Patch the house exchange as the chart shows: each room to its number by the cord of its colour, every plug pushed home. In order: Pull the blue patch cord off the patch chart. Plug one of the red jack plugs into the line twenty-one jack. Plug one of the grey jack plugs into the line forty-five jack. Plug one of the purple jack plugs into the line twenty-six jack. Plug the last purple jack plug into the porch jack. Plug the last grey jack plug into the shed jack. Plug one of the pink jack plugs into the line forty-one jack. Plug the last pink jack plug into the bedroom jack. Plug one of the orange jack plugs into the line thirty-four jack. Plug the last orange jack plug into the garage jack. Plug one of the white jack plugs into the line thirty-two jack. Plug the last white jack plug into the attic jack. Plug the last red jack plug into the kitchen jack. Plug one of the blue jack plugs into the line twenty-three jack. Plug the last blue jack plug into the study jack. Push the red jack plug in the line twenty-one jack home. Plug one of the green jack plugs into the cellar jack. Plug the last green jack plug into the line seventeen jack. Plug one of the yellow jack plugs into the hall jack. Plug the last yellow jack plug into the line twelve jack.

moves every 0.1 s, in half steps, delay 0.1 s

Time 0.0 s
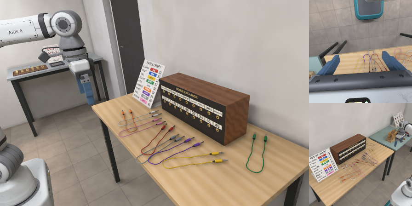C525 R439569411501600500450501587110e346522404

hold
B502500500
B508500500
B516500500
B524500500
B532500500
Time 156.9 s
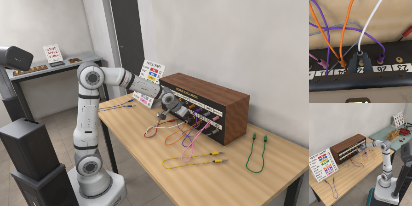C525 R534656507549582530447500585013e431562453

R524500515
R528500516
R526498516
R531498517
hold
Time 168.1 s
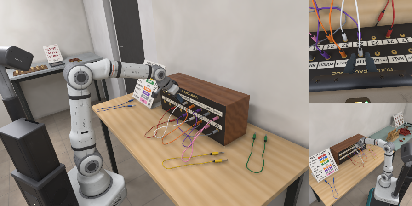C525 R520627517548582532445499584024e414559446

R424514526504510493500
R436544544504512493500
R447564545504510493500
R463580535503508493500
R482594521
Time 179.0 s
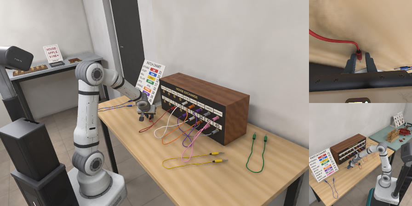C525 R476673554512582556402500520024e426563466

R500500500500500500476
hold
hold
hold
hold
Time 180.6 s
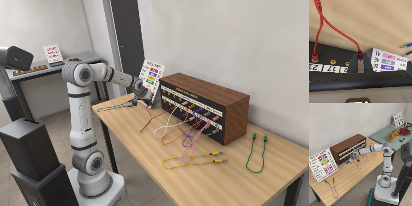C525 R478647557528582550412500548013e416560455

R510456508500538498500
R510456508500538498500
R510456508500538500500
R513460511500536500500
R529478520500530500500
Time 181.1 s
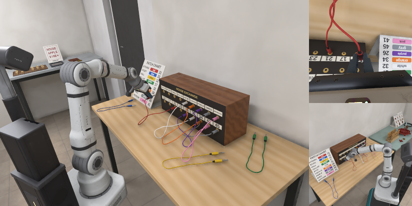C525 R480637559541582540431500572013e415560456

R542496529500524500500
R543510527500516500500
R532514521
R517510510
hold
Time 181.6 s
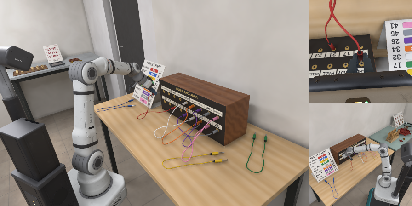C525 R489636565548582531445500584013e420563466

hold
hold
hold
R500500500
R500500502
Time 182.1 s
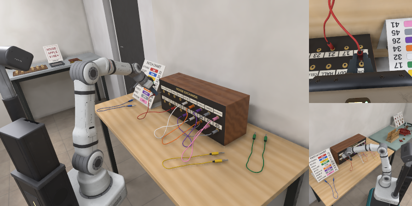C525 R489636565548582531445500584013e420563466

R508500506502502500500
R513500509
R513500509
R510500506500502498500
R512500505
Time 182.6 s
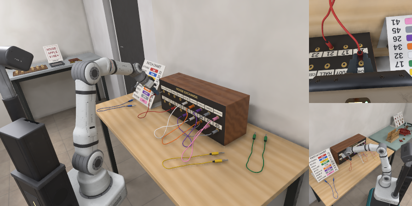C525 R491636567548582532446500584013e421563468

R516500508500500500500
R522498513
R524498515
R525498517
R525500517
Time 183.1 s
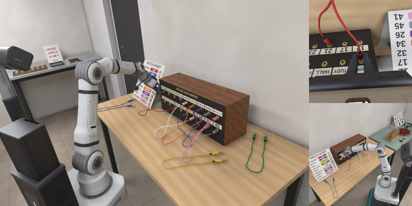C525 R495637569548582531447500584013e424565472

R529498520
R527498518
R525498517
R515496511
R501496504
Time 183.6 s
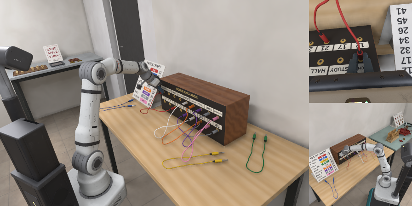C525 R499637572548582530446500584013e426566475

R496496499
R494496499
hold
hold
R494496499502500500511
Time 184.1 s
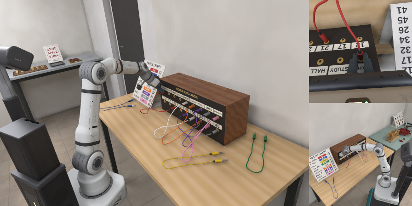C525 R499637572549582531447500585013e426566474

hold
R494496499500498500500
hold
R495492495
R483478488
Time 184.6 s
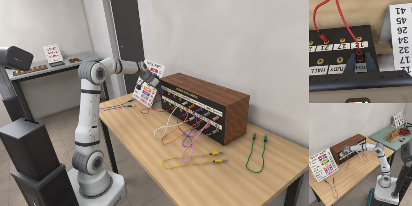C525 R498636572549581531446500584024e425566473

R466460477
R452450470
R435454478
R422472500
R420498534
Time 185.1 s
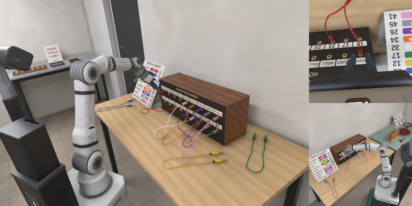C525 R487626566549581532446500584024e417562464

R424522561
R430538578500498500500
R434542584
R433542582500498500500
R433542582500498502500
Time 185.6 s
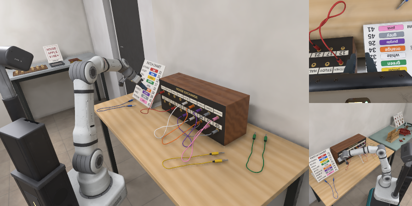C525 R467633583549581532445500584024e416566478

R433540582500496502500
R433540582
R431540582
R431542582500498500500
R433542582
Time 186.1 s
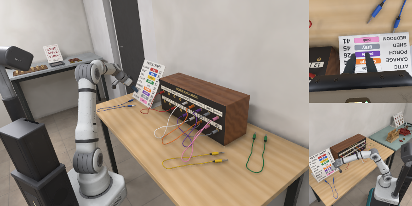C525 R449644604548582532444500583024e412575496

R433540582502496500500
R437544579
R443548573
R462550558500498500500
R486546534
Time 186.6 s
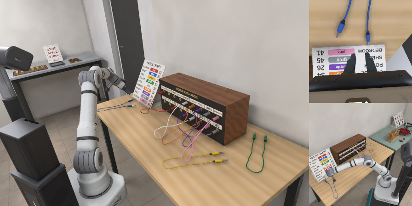C525 R433656624547582533443500582024e406589514

R501530514
R503514503
hold
hold
hold
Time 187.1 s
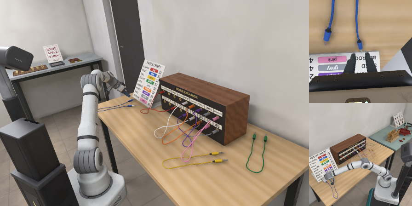C525 R432662627547582534442500581024e406592516

R505512503500498500500
R510526506500494500500
R513540509500490500500
R513544509500490502500
R508538506
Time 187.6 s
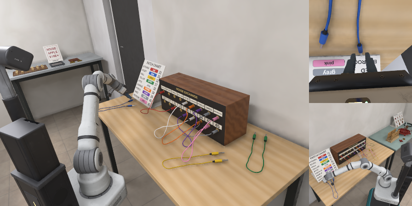C525 R434668628545582536438500579024e407593517

R504530501
R500516500
R500508500
hold
R500500500500500500476
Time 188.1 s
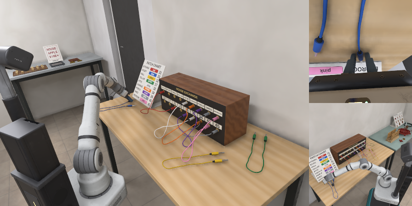C525 R435673629544582537437499578024e408595519

hold
hold
hold
hold
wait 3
R500478500
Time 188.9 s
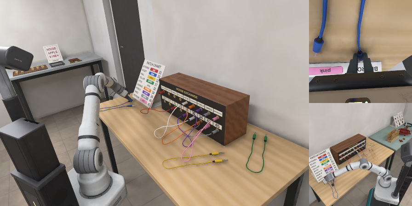C525 R434673629544582537437499578013e408595519

R500454500498500499500
R500426500
R500416498
R507408488
R517410475
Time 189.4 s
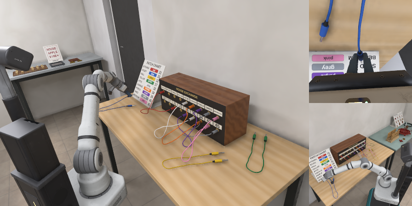C525 R435658629545582536437501578013e408590515

R536426452
R552446432500502500500
R562462415
R565472410500504500500
R567474410
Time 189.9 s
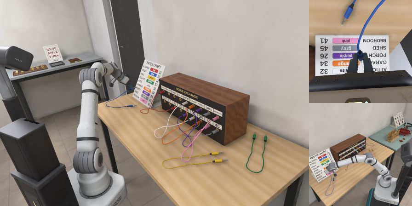C525 R447643613545582536438500578013e413576498

R567474410498504500500
R567474410
R565476410500504500500
R565476410
R565474410
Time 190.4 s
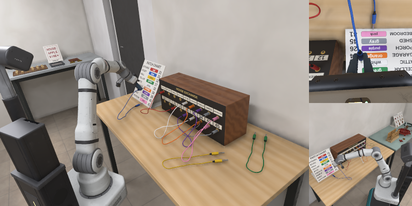C525 R464636590546582535440500580013e417566479

R567474412498504500500
R565474410
R565476412
R565474410500502500500
R567476410500504500500
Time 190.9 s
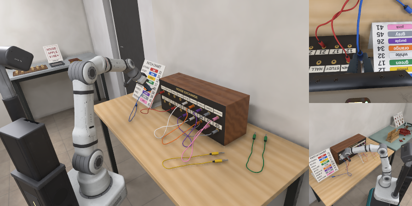C525 R482630568546582533441500581013e417562463

R565474410
R565474412500504500500
R565474412
R565474412500504500500
R565478412
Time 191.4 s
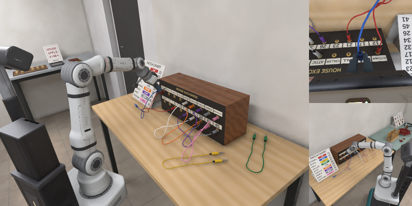C525 R498624547547582533443500582013e416560454

R560498422
R552524434498502499500
R532556462
R515578486
R504588501500502500500
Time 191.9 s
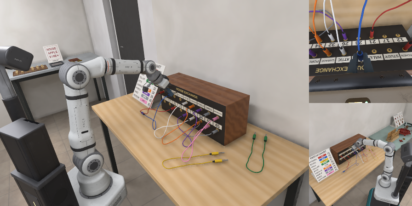C525 R513629529548582531445501583013e417560450

R503588503
R502586501
R502582501
R502568501
R502550501
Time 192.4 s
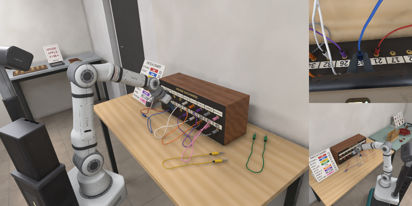C525 R514649529548582531445500584013e422561455

R500526500
hold
hold
hold
R506498501
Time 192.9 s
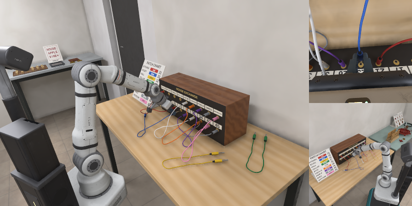C525 R514656530548582531445500584013e425561457

R513498501
R518498506
R519498510
R520498514
R522500515
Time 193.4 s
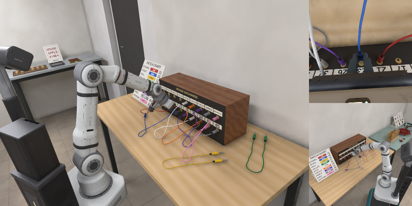C525 R517656531548582531445500584013e428562459

R525498517
R526498516
R526498516
R529498518
R525498517
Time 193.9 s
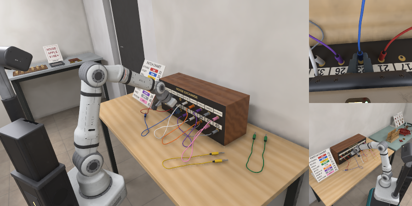C525 R521656533547583530445501584013e431564462

hold
R505498503
R498498500
R496498499
hold
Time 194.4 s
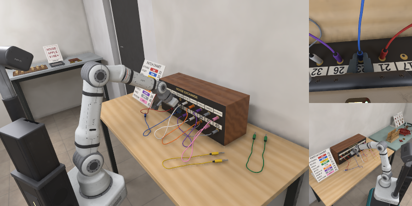C525 R523656535548582531446500584013e432564463

hold
R498496499500500500511
hold
hold
hold
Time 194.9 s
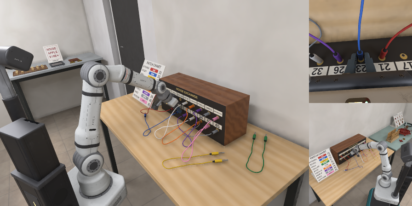C525 R523655534548582531446500584024e431564462

R493492496
R481478488
R471458482502500500500
R464438478
R460422477
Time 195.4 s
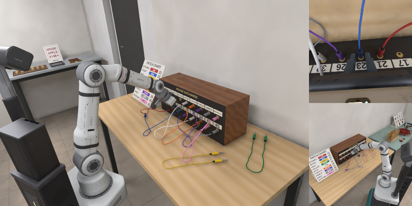C525 R519650532548582531446500584024e424561457

R457408475500498502500
R452412487500490502500
R441430504500478500500
R436458524500470500500
R441488537500464500500
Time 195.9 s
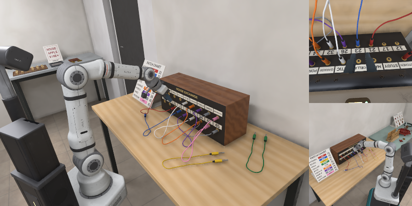C525 R505629529545582536437500578024e411559446

R446506542500462500500
R447512544500460500500
R444512542500460502500
R447512544500460502500
R447512544500460500500
